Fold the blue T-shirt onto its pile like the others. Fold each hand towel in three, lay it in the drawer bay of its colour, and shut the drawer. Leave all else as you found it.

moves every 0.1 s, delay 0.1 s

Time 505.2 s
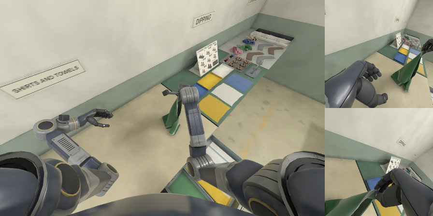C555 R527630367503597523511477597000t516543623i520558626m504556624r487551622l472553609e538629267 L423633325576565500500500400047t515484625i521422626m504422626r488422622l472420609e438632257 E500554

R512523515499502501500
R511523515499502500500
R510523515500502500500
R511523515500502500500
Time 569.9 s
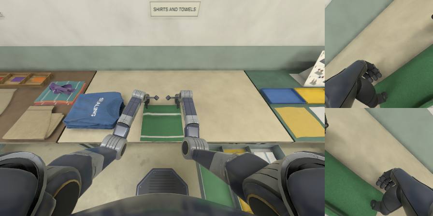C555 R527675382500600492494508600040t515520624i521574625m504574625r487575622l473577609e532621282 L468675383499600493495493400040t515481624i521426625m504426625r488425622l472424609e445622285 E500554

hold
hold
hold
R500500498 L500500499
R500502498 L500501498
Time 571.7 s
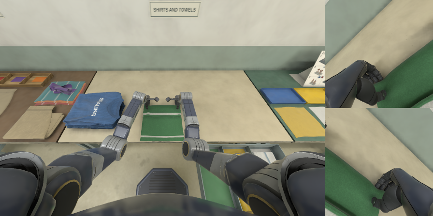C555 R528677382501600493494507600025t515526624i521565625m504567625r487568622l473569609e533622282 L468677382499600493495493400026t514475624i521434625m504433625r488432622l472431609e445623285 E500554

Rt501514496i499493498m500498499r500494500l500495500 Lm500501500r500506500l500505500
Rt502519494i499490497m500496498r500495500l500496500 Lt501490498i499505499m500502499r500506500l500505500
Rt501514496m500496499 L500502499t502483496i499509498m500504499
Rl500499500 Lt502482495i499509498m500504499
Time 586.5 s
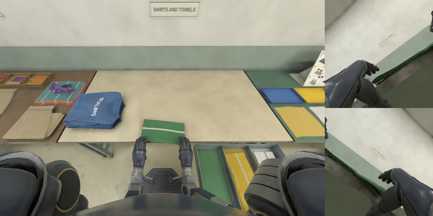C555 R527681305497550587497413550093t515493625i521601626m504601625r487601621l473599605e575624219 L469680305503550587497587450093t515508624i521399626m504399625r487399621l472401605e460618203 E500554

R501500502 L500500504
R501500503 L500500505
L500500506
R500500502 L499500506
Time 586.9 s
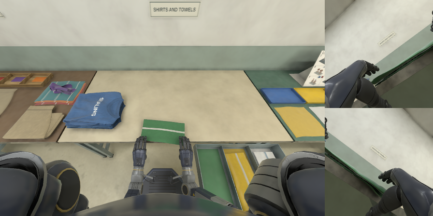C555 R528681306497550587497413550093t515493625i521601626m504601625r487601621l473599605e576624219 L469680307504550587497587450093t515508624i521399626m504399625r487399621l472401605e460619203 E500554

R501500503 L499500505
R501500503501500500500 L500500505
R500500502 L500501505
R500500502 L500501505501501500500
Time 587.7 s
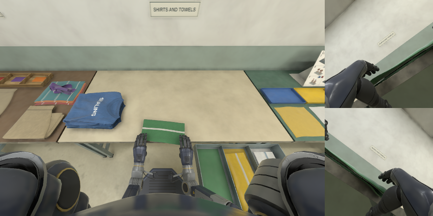C555 R529681308497549587497413549093t515493625i521601626m504601625r487601621l473599605e575624220 L469681312504549587497587451093t515508624i521399626m504399625r487399621l472401605e459621206 E500554

R500501503 L500500506
R500500503501500501500 L500501506
R500500502 L500501505
R500501502 L501501504
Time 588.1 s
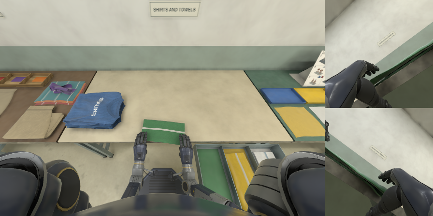C555 R529681310496549587498413549093t515493625i521601626m504601625r487601621l473599605e575625220 L470681314504549587497587451093t515508624i521399626m504399625r487399621l472401605e459622208 E500554

R500502502 L500502504
R500503502 L499503504501500500500
R500504502 L499503504
R500504502501500500500 L500504504
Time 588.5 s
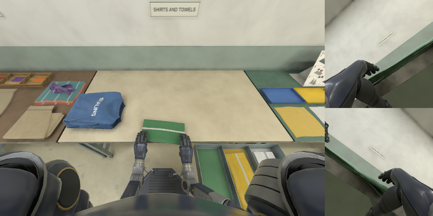C555 R529682311496548587498413548093t515493625i521601626m504601625r487601621l473599605e574626221 L470682316504549587497587452093t515508624i521399626m504399625r487399621l472401605e458623210 E500554

R500504502 L500504504501500499500
R500504502 L500504503
R500504501 L499504503
R499504501 L499505502
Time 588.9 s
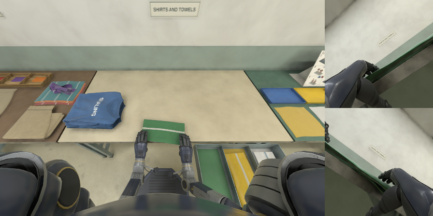C555 R529684312496548588498412548093t515493625i521601626m504601625r487601621l473599605e573627223 L470684318505548588498588452093t515508624i521399626m504399625r487399621l472401605e458625213 E500554

R499505501501500500500 L500505502
R499505501 L500505501501500500500
L500503501
hold
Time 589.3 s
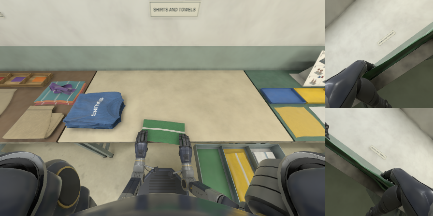C555 R529686312496547588498412547093t515493625i521601626m504601625r487601621l473599605e571628225 L470686319505547588498588453093t515508624i521399626m504399625r487399621l472401605e457626216 E500554

hold
hold
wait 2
R500501500 L500501500
hold
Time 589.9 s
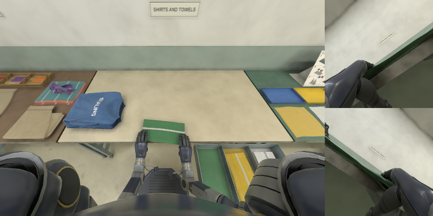C555 R529687312496547588498412547094t515493625i521601626m504601625r487601621l473599605e571628225 L470686319505547588498588453094t515508624i521399626m504399625r487399621l472401605e457627216 E500554

L499501499
R500501499 L499501499
L500501500
R499501500 L500501500
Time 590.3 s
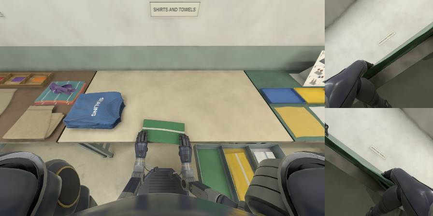C555 R529687312496547588498412547094t515493625i521601626m504602625r487601621l473599605e571628225 L470687319505547588498588453094t515508624i521399626m504399625r487399621l472401605e457627217 E500554

L500501500i500500499
R500501500 L500501500i500500499
Rm501499500
Ri500500499 Li500498498
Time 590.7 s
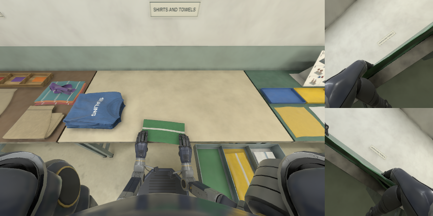C555 R529687312496547588498412547094t515493625i521601626m504602625r487601621l473599605e570628226 L470687319505547588498588453093t515508624i521401626m504399625r487399621l472401605e457627217 E500554

Li501498498
Li501497497
Rm500498500 Li501495497
Ri499499501 Li500495497
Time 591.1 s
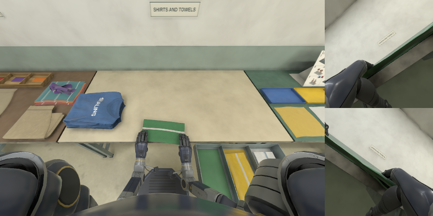C555 R529687312496547588498412547094t515493625i521602625m504602625r487601621l473599605e570628226 L470687319504547588498588453094t515508624i521399626m504399625r487399621l472401605e457627217 E500554

hold
L500500499i500502502
R499500498i500498500 L499501497i500504502m501501500
Ri500498500 L499501494
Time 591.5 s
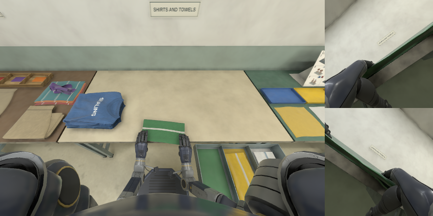C555 R529687312496547588498412547094t515493625i520602625m504601625r487601621l473600605e570628226 L470687319504547588498588453096t515508624i521395624m504398625r487399621l472401605e457627217 E500554

R499501497 L500500490
R499501495 L500500487
R499500495 L499500486i500501501m500502500
R499500496m499498500 L498500486i499502501
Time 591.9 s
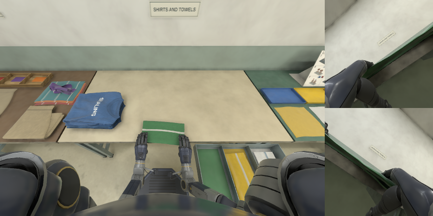C555 R528688311496547588498412547094t515493625i521601625m504601625r487601621l473600605e570628225 L470688315505547588498588453095t515508624i521398625m505398625r487398621l472401605e457626215 E500554

R499500496i501499501 L499501487
R499501496 L499501488
R499501497 L499500490
R500500498i500498501 L500500492m499502500
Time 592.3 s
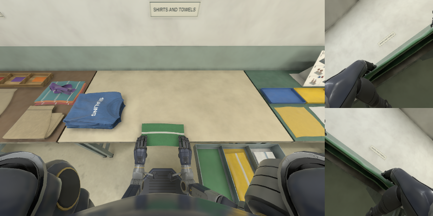C555 R528688309496547588498412547094t515493624i521602625m504602625r487602621l473600605e571628225 L469688310504547588497588453094t515508624i521398625m504398625r487398621l472401605e457625212 E500554

Rm500498501 Li500502501
R500500499i500497501
Lm500503501
Ri500498500m501497500 Li501503500
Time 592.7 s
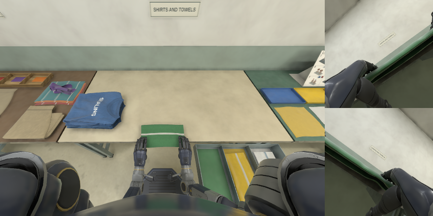C555 R528688309496547588498412547094t515493624i521601626m504602625r487602621l473600605e571628225 L469688308505547588498588453094t515508624i521398626m504398625r487398621l472400605e458624211 E500554

hold
Lm500502500
Ri500500499
R500501500i500501498m500498500
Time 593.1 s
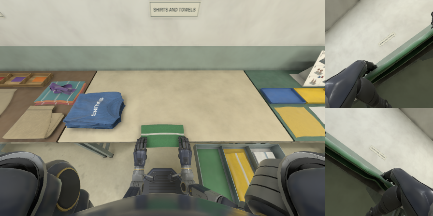C555 R528687309496547588498412547092t515493624i521599626m504601625r487602621l473600605e571628225 L469687308504547588498588453093t515508624i521399625m504399626r487398621l472400605e458624211 E500554

R499498501500500499500 L500498501
R498495503i500502498 L501496502
R498492505501500500500 L501493504501499500500i500501501
R499490507502500500500i500501500 L501491506502499500500
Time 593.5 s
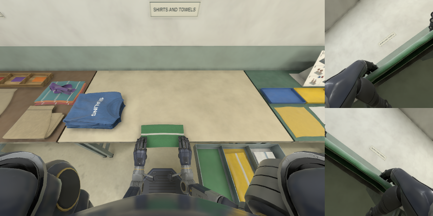C555 R528687309497547588498412547093t515493624i521600624m504600625r487602621l473600605e571628225 L469687308504547588498588453093t515508624i521400625m504400625r487398621l472400605e458624210 E500554

R499490507503500500500i500500501m500501500 L500490508503500500500i500499500m500499500
R499491507503500500500m500502500 L499491509503500500500
R500493505502500500500i500499501 L499493508502500500500
R500496503 L500496505501500500500m500499500
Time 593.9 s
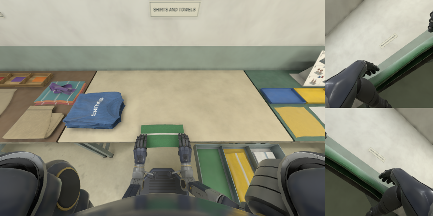C555 R527682313497543590498410543094t515493624i521602625m504600625r487602621l473600605e571628225 L469683312504544590498590457093t515508624i521400626m504400625r487398621l472400605e458624211 E500554

R500498501501500500500 L500498502
hold
hold
R500499497t500504500i500495500m500495500r500494500l500495502 L499499498t500495500i500505500m500505500r500506500l500505502
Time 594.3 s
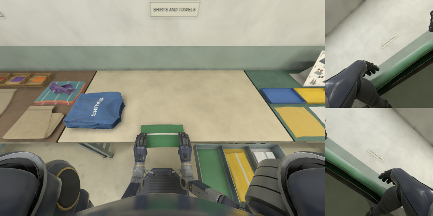C555 R527681314497542591498409542093t515493624i521601625m504601625r487602621l473600605e571628225 L469682313504543590498590457093t515508624i521399626m504399626r487398621l472400605e458624211 E500554

R499499495t500511500i500488500m500488500r500487500l500489504 L499498496t500488500i500511500m500511500r500513500l500511504
R500499494t500511500i500489500m500488500r500487500l500488503 L499498495t500489500i500510500m500512500r500512500l500512503
R500499493499500500500t500510500i500490500m500488500r500487500l499487501 L499498494t500490500i500510500m500512500r500512500l500513501
R499499493t500510500i500489500m500488500r500487500 L500498494t500489500i500510500m500512500r500512500
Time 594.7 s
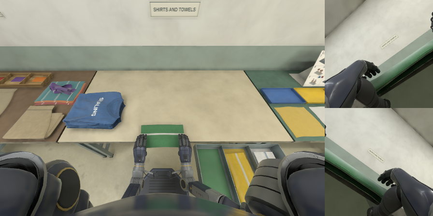C555 R527681312497542591498409542073t515503625i521590626m504590625r487590621l474586610e572627224 L469681312504543590498590457073t515497625i521410626m504409626r487410621l473414610e458623210 E500554

R499499494t500510500i500489500m500489500r500495500 L500498495t500489500i500510500m500511500r500510500
R500499494t500509500i500496500m500495500r500495500 L499498495t500491500i500504500m500505500r500505500
R500499495t500502500i500496500m500497500 L499499495t500497500i500505500m500503500r500502500
R500499497t500503500 L500499497t500502500i500501500r500503500l500502500
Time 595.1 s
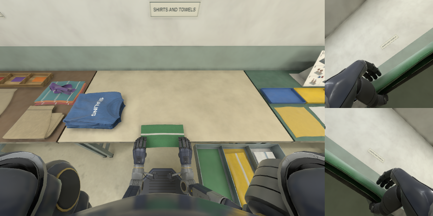C555 R527681309497543590498410543049t515514625i521578626m504578625r487579621l472578609e573626223 L469680310504543590498590457048t515485625i521421626m504422626r488422621l473421609e458622208 E500554

Rt500502499i500497499 Lt500496499i500505499m500503499r500506500l500505500
R499500500499500500500t500509498i500494499m500496499r500493500l500494500 Lt500498500i500501500m500501500r500500501l500499500
Rt500501500i500501500m499500500r500500501l501500500 Lt500495500i500504500m500502500r500504500l500504500
Rm500501500r500502500l500502500 Lt501491499i500506500m500503500r500505500l500504500
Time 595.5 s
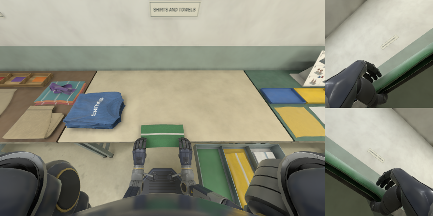C555 R527680308497544590498410544041t515519624i521574625m504575625r487575621l472577609e574626223 L469680309504543590498590457043t515482624i521425625m504424625r488426622l473424609e458622207 E500554

Ri500503500 Li500506499m500504499l500506500
Lt500495499i500504499m500504499r500505500l500505500
Lt499500500m500503500r500504500l500504500
Li500501500l500503500
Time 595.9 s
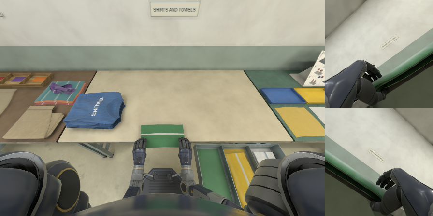C555 R527681308497544590498410544044t515518625i521576625m504576625r487577621l472579609e574626222 L469680309504543590498590457030t516474623i521430625m504428625r488431622l473430609e458622207 E500554

Lt500502500r500502500
Lr500502500l500502500
hold
Rt500503500i500499500m500498500r500499500l500499500 L500500500499500500500
R501498499t500506500i500496500m500495500r500495500l500495500 L500499499t500495500i500503500m500502500
R501496498499500500500 L499497497498500500500t501489498i500506499m500504499
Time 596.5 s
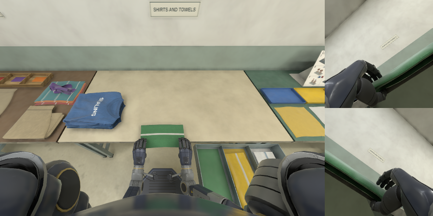C555 R527681308497544590498410544043t515518625i521576625m504576625r487577621l472579609e574626223 L469680309504543590498590457031t515476624i521431625m504430625r488435622l472434609e458622207 E500554

R501495497498500500500t500505500i500496500m500495500r500495500l500495500 L499496497497500500500t501484496i499509498m500505499
R501494497498500500500t500505500i500496500m500495500r500495500l500495500 L500495497497500500500t501486496i499509498m500505499r500503500l500502500
R500496498i500496500m500495500r500495500l500495500 L500497497498500500500m500504500
R500498499t500505500i500496500m500495500r500495500l500495500 Lt500494499i500506499m500504500r500503500l500503500
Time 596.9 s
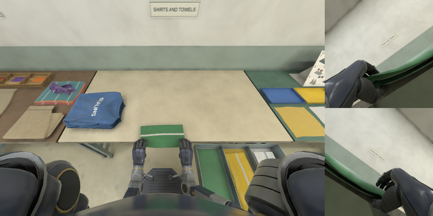C555 R528679308497546589498411546030t515525625i521571625m504569625r487570621l472572609e576624220 L469678308504547588498588453011t516463621i520438624m504435624r488436622l472434609e459619204 E500554

Rt500505500i500496500m500495500r500495500l500495500 Lt500494499i500507499r500503500l500503500
Rt499505500i500496500m500495500r500495500l500494500 Lt500493498m500504499r500503500l500503500
Rt499505500i500496501m500495500r500495500l501494500 L500500500t500492498i500509498m500505499r500504499l500503500
Rt500506499i500496500m500494499r500495500l501494500
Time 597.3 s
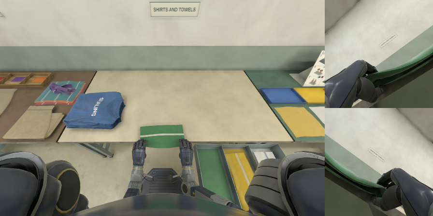C555 R528678307497546589498411546020t515530625i521566625m504564626r487563621l472565609e576624220 L469678308504547588498588453009t516462621i521439625m504438624r488440622l472438609e459619203 E500554

Rt500507500i500494500m500494500r500495500l500494500 Lt500491497l500502500
Rt500507499i500493499m500494499r500495500l500495500 Lt500490497i500510497m501504499r500503500l500502500
Rt500502499i500493499m500493499r500495500l500494500
Ri500492499m500493499r500495500l500494500 Lm500505499
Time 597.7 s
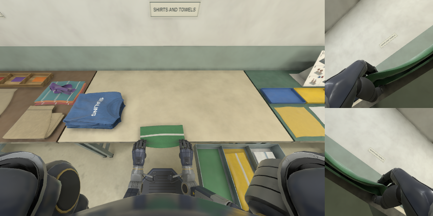C555 R528678307497546589498411546014t515532626i521562626m504560626r487558622l472557609e576624220 L469678308504547588498588453007t516461622i521439625m504439625r487442622l472441609e459619203 E500554

Rm500493499r500494500l500494500 Lt500490496l500501500
Ri500493499m500493499r500494500l500495500 Lt500489496i499511497m500505498r500502500
Ri500493500m500498499r500494500 Ll500501500
Ri500493499
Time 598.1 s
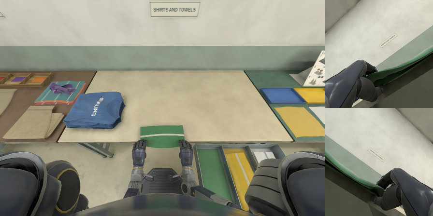C555 R528678307497546589498411546011t514531625i521557626m504555627r487552622l472550610e576624220 L469678308504547588498588453007t517461622i521439625m504440625r487443622l472442609e459619204 E500554

Ri500491498 Lm500505498r500502499l500501500
Rt501509498i499494498m500496498r501497499 Lt500488496
Rt502517495i498490496m500494497
Rt502524493i498488495m500492497 Li500511496
